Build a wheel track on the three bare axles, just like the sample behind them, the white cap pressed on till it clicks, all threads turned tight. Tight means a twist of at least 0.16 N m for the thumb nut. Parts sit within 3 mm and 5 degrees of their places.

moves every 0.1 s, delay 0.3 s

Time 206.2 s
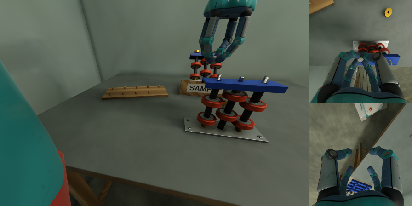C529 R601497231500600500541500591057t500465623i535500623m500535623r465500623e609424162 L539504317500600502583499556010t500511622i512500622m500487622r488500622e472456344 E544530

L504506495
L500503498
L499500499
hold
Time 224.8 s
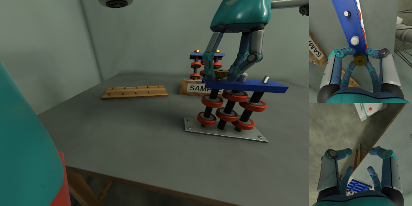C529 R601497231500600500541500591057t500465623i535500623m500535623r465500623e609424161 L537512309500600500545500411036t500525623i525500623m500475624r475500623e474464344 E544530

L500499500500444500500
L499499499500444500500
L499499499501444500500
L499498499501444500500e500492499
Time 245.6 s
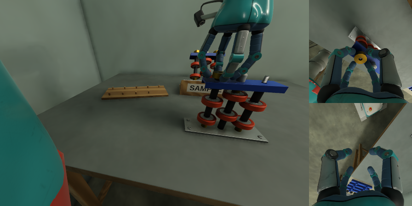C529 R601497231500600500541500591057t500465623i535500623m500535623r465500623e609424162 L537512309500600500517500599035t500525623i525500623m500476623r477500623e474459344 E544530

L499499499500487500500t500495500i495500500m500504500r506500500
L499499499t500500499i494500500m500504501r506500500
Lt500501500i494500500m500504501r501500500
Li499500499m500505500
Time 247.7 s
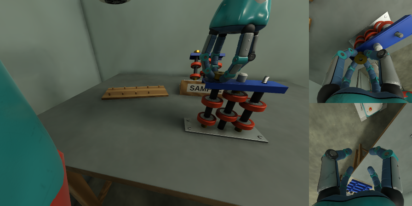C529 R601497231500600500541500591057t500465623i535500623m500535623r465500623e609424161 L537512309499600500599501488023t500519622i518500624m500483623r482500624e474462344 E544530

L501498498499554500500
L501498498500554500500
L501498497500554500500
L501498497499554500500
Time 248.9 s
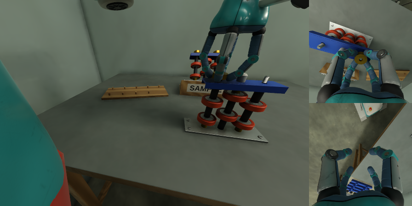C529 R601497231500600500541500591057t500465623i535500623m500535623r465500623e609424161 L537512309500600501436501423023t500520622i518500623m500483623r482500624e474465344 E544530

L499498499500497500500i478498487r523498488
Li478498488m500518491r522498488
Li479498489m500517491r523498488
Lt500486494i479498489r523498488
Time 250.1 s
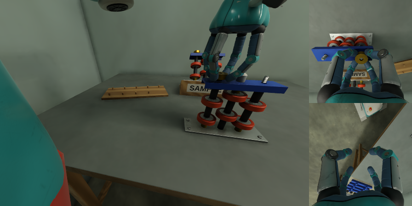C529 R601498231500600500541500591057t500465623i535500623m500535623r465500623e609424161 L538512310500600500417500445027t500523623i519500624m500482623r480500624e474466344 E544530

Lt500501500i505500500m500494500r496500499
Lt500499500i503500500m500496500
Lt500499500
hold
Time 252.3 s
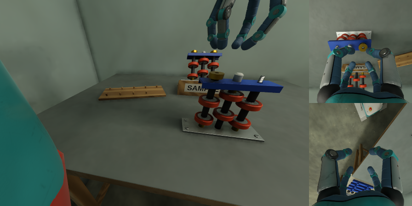C529 R601497231500600500541500591057t500465623i535500623m500535623r465500623e609424161 L538497309500600500417500444040t500527623i526500623m500473623r474500623e475458343 E544530

R501499499 L501499500 B508494431
B508492430
B508489434
B507487438
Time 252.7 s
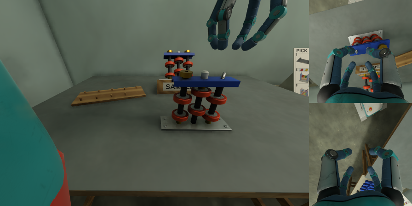C529 R601498230500600500542500591057t500465623i535500623m500535623r465500623e611424164 L538498309500600500417500444040t500527623i526500623m500473623r474500623e471458342 E544530

R499499500 B507485443
B506482451
B506480459
B504478472
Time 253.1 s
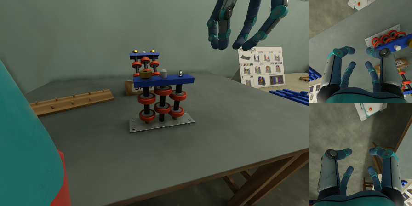C529 R601497230500600500541500591057t500465623i535500623m500535623r465500623e610424163 L538497309500600500417500444040t500527623i526500623m500473623r474500623e472458342 E544530

R500499501 B502477487
B500476496
L497498498
hold
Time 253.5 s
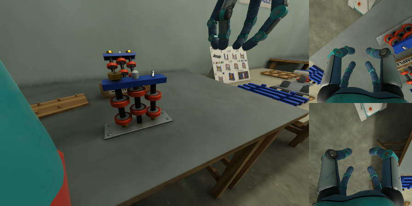C529 R601498230500600500541500591057t500465623i535500623m500535623r465500623e609424161 L538498309500600500417500444040t500527623i526500623m500473623r474500623e474458343 E544530

hold
hold
hold
L498498501500499500500t500499500i499500500r501500500 B500500500
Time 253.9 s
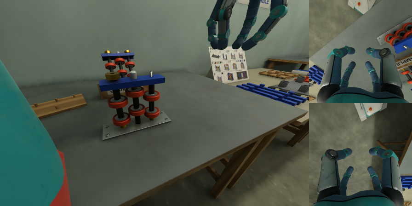C529 R601498230500600500541500591057t500465623i535500623m500535623r465500623e609424161 L538497309500600500417500444040t500527623i526500623m500473623r474500623e475458343 E544530

L491499513500494500500t500497499i496500499m500503499r504500499
L484500529500488501500t500494498i491500497m500509497r509500497
R498498498 L476498540500482502500t500499500i499500500m500501500r500500501
R497498495 L472497545501479502500t500502501i503500501r497500501
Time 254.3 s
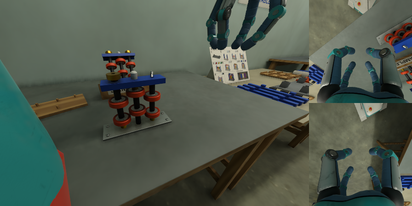C529 R601497230500600500541500591057t500465623i535500623m500535623r465500623e609424161 L537497310500600500418500443039t500526623i526500623m500473623r474500623e475458343 E544530

L470499551501477502500
R501499500 L469500554500475502500r498500500
L467499554500475501500i501500500
R499498500 L465498553500475501500
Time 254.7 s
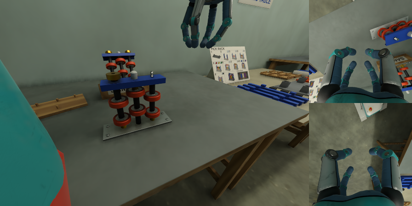C529 R601498230500600500541500591057t500465623i535500623m500535623r465500623e609424161 L527497328498600500436499423035t500524623i524500623m500476622r476500623e462458347 E544530

L463497552500475502500
R499499501 L462498552499475502500
L461499550499476502500
L459499548499476502500
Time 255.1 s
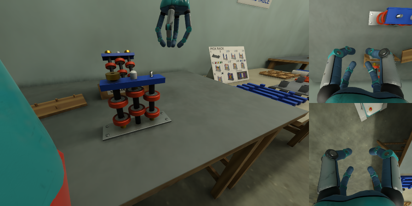C529 R601497230500600500541500591057t500465623i535500623m500535623r465500623e609424161 L513497351496600498469497405037t500525623i525500623m500475623r475500623e445458349 E544530

L457499546500475502500e479494496
L455499544500475501500e480495496
L454498543499476501500
L453499542499476501500
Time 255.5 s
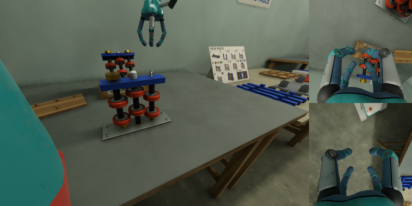C529 R601497230500600500541500591057t500465623i535500623m500535623r465500623e609424161 L495498373495600494505494400037t500525623i525500623m500475623r475500623e434457348 E544530

L452499541499476501500
L452500541499476501500
L453507540499476501500
L456516537499475501500
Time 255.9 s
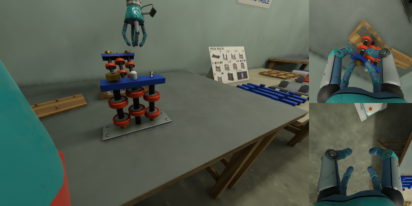C529 R601498230500600500541500591057t500465623i535500623m500535623r465500623e609424161 L476498391496599490541493409037t500525623i525500623m500475623r475500623e427457346 E544530

L464531529499476500500
L474544519499477500500
L487551508499477500500
L497550500499479500500
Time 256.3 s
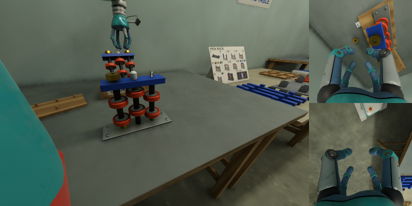C529 R601498230500600500541500591057t500465623i535500623m500535623r465500623e609424161 L456503407500599487571491430037t500525623i525500623m500475623r475500623e429459347 E544530

L502541495499483500500
L503530494500487500500
L502516497
hold
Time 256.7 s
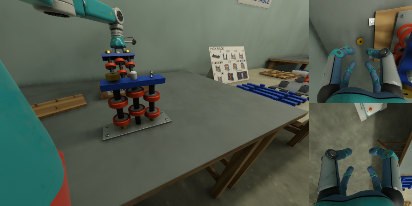C529 R601498230500600500541500591057t500465623i535500623m500535623r465500623e609424161 L452525410504599485589489456037t500525623i525500623m500475623r475500623e430469348 E544530

hold
L500498499500500500500
hold
hold
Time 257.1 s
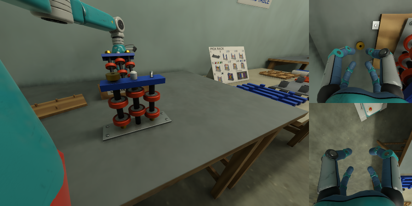C529 R601498230500600500541500591057t500465623i535500623m500535623r465500623e609424161 L453531409505599486593490464037t500525623i525500623m500475623r475500623e428472348 E544530

L500511497502497501500
L501525494505495502500
L502533493506495503500
L502533494506495503500t500496500i496500500m500503500r504500500
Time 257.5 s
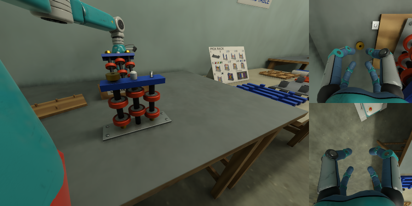C529 R601498230500600500541500591057t500465623i535500623m500535623r465500623e609424161 L453531409505599486593490464037t500525623i525500623m500475623r475500623e428472348 E544530

L501527496504496502500t500495500i495500500m500504500r505500500
L499519498t500495500i495500500r505500500
L499510499t500495500i495500500m500504500r505500500
Lt500495500i495500500m500504500r505500500
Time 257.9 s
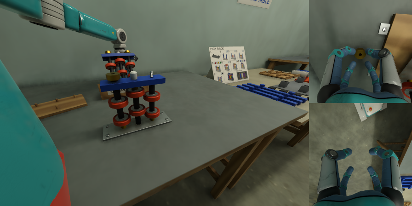C529 R601498230500600500541500591057t500465623i535500623m500535623r465500623e609424161 L454544407502600493595496470035t500525623i525500623m500475623r475500623e422476346 E544530

Li495500500m500504500r505500500
Lt500497499i497500499m500503499r504500499
Lt500492496i489500495m500510496r511500495
L499499499t500487493i482500490m500517491r518500490
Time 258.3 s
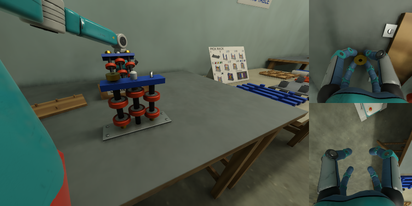C529 R601498230500600500541500591057t500465623i535500623m500535623r465500623e609424161 L454549407502600495596497472025t500519624i520500623m500480623r481500624e422478346 E544530

L498489502t500486492i480500489m500519490r520500489
L497477507i481500490
L495467514t500487493
L493465517
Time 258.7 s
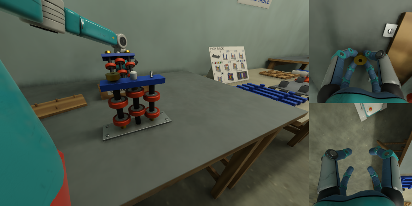C529 R601498230500600500541500591057t500465623i535500623m500535623r465500623e609424161 L453549407501600495596497472022t500517623i518500623m500481623r482500623e422478346 E544530

L495462511
L498458504
L499450500
L500444499
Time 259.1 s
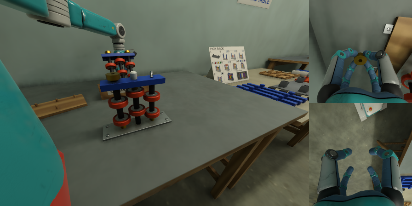C529 R601498230500600500541500591057t500465623i535500623m500535623r465500623e609424161 L451536413502600495596497472022t500517623i518500623m500481622r482500623e426474347 E544530

L500441499
L500441500
L499448500
L501458497
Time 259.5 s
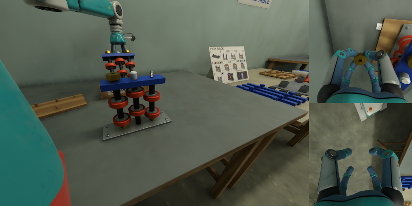C529 R601498230500600500541500591057t500465623i535500623m500535623r465500623e609424161 L451514413502600495596497472022t500517623i518500623m500481622r482500623e427466347 E544530

L506476487500498500500
L511492475500495500500
L516501464500493500500
L521502455500491500500
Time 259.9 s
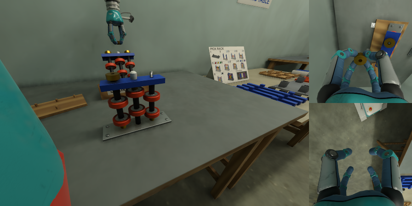C529 R601498230500600500541500591057t500465623i535500623m500535623r465500623e609424161 L451496413502600495596497472022t500517623i518500623m500481622r482500623e431456347 E544530

L525502449500490500500
L527503444500489500500e475490486
L528503442500488499500
L528503441500488499500
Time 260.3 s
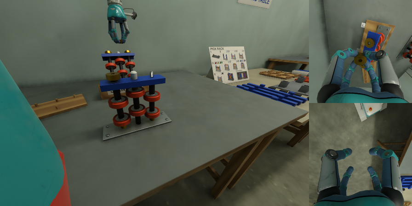C529 R601498230500600500541500591057t500465623i535500623m500535623r465500623e609424161 L460495396502600496599497483022t500517623i518500623m500481622r482500623e417455343 E544530

L528502442499488500500
L528502442499488500500
L529502442500488500500
L528503442500488500500
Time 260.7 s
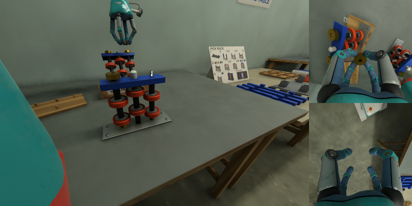C529 R601497230500600500541500591057t500465623i535500623m500535623r465500623e609424161 L472496372503600497600497500022t500517623i518500623m500481622r482500623e408451338 E544530

L528503442500489499500
L528503443500488499500e524501511
L527504445499488500500e529501513
L525506450499489500500e533503513
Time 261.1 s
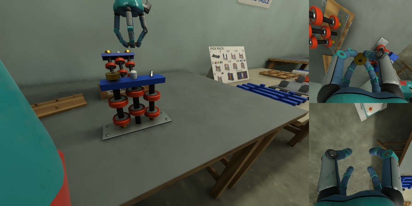C529 R601497230500600500541500591057t500465623i535500623m500535623r465500623e609424161 L484498347503600497598497517022t500517623i518500623m500481622r482500623e410451339 E544530

L520509457500491500500e532504511
L514510468500493500500
L509510480500495500500
L505509490500497500500
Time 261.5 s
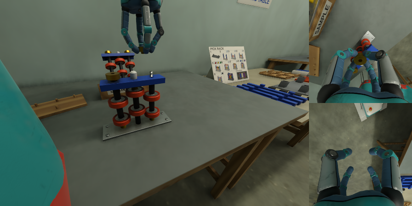C529 R601498230500600500541500591057t500465623i535500623m500535623r465500623e609424161 L495501325504600498595497532022t500517623i518500623m500481622r482500623e422452344 E544530

L502506496
L500502499
hold
hold
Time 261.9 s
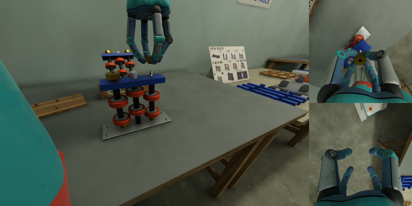C529 R601497230500600500541500591057t500465623i535500623m500535623r465500623e609424161 L499505317503600498592497538022t500517623i518500623m500481622r482500623e431454347 E544530

hold
L499500499
L499501498
L499503499
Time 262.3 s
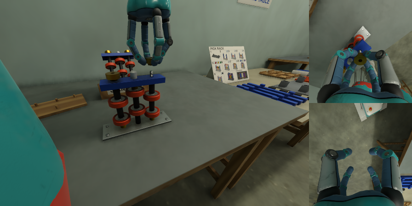C529 R601497230500600500541500591057t500465623i535500623m500535623r465500623e609424161 L499506317503600498592497538022t500517623i518500623m500481622r482500623e431454347 E544530

L499504499
L499505499
L500504499
L500504499
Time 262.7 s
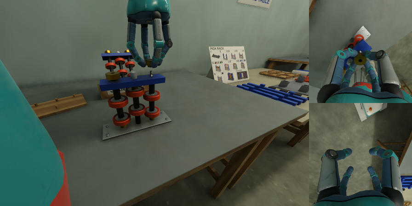C529 R601497230500600500541500591057t500465623i535500623m500535623r465500623e609424161 L499507317503600498592498538022t500517623i518500623m500481622r482500623e431454347 E544530

L499504500
L499505500
L499505499
L500503499
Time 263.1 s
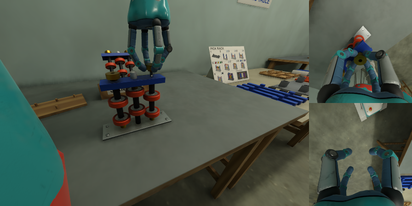C529 R601497230500600500541500591057t500465623i535500623m500535623r465500623e609424161 L499510317504600498592497538022t500517623i518500623m500481622r482500623e431456347 E544530

L499500499
hold
hold
L499500499500521499500
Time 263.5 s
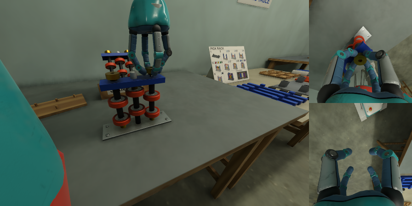C529 R601497230500600500541500591057t500465623i535500623m500535623r465500623e609424161 L499512317504600498592497538022t500517623i518500623m500481622r483500623e431457347 E544530

L499500499501542499500
L499500499502551499500
L499500499502553499500e501500500
L499500499502553499500
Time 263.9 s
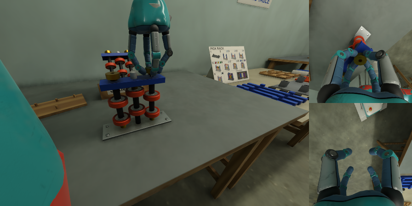C529 R601497230500600500541500591057t500465623i535500623m500535623r465500623e609424161 L499512317504600498596497528022t500517623i518500623m500482622r483500623e431457347 E544530

L499500500502553499500
L499500500501553499500t500488494i481499490m501518490r519499490
L500500500501553499500i481499490m501518490r519499490
L500500500502552498500i481499490m501518491r519499490
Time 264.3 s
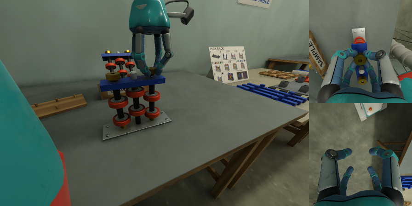C529 R601498230500600500541500591057t500465623i535500623m500535623r465500623e609424161 L499512317504600498584496446022t500517623i518500623m500482622r483500623e431458348 E544530

L500500500502552498500m501518491
L500500500502553499500m501518491e499502501
L500500500502553499500m501518491
L500500499502553498500m502518491
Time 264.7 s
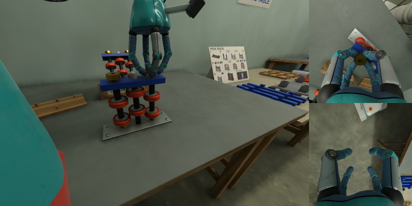C529 R601498230500600500541500591057t500465623i535500623m500535623r465500623e609424161 L499512317504600498523497403022t500517623i518500623m500482622r483500623e431460348 E544530

L500500499501553498500m502518491
L500500499501553499500m502518491
L500500499502553499500m502518490e502501500
L500500499502552498500m502518490
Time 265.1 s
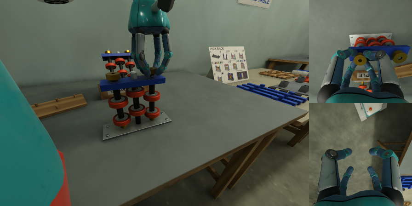C529 R601498230500600500541500591057t500465623i535500623m500535623r465500623e609424161 L499512317504600498449500414022t500517623i518500623m500481622r483500622e431461348 E544530

L500500499501552498500m502518490
L500500499501553499500m502518490
L501500499501549499500t500491496i485500493m501514493r514500493
L500500499501530499500t500497499i495500498m500505498r505500498
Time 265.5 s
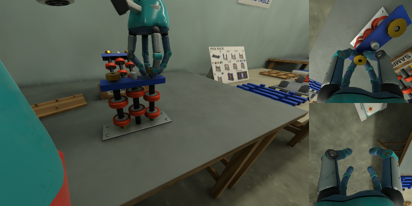C529 R601498230500600500541500591057t500465623i535500623m500535623r465500623e609424161 L499512317504600498404503473022t500517623i518500623m500481622r483500623e431462348 E544530

L500500499500506499500t500501500i501500500m500499500r499500500
L500500499499478500500t500502500i502500500m500498500r498500500
L500500499498456501500t500503500i503500500m500497500r497500500e498496500
L500499499498446501500t500504500i504500500m500496500r497500500
